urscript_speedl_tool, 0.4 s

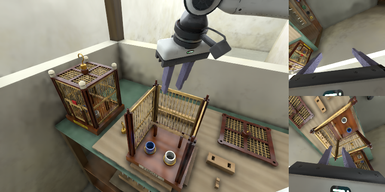R 91 244 373, -4 96 28, -94 5 -33, 42. L -461 158 0, -36 87 35, -70 0 -71, 128. Base. Head -25 37. Camera 588, 0 60 80, 100 0 0

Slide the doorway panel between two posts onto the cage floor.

speedl(in_tool([0.000, 0.000, 0.000, 0.00, 0.00, 0.00]), a=5) # right
rq_move(171) # right
speedl(in_tool([0.000, 0.000, 0.000, 0.00, 0.00, 0.00]), a=5) # left
rq_move(0) # left
set_base([0.000, 0.000, -0.524])
set_head([0.00, 0.00])
